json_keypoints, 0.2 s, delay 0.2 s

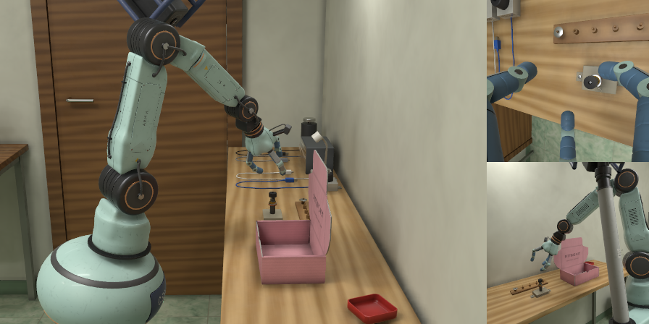R 321 342 179, 35 48 -80, -33 -74 -59, 75, tips 0 -45 146, 39 22 147, -39 22 147. Base. Camera 394 -1421 681, -9 96 -27, 100 9 0
{"arm": {"points": [278.6, 285.0, 275.6, 336.8, 377.2, 206.7, 305.1, 307.4, 151.4], "thumb": [0.0, -45.4, 146.3], "index": [39.2, 22.5, 147.0], "middle": [-39.2, 22.5, 147.0]}, "base": [0.0, 0.0, 0.000]}

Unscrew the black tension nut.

{"arm": {"points": [278.2, 290.2, 274.2, 336.3, 383.1, 206.1, 304.5, 313.6, 150.1], "index": [39.5, 22.7, 147.0], "middle": [-39.5, 22.7, 147.0]}, "base": [-0.1, -0.1, 0.000]}
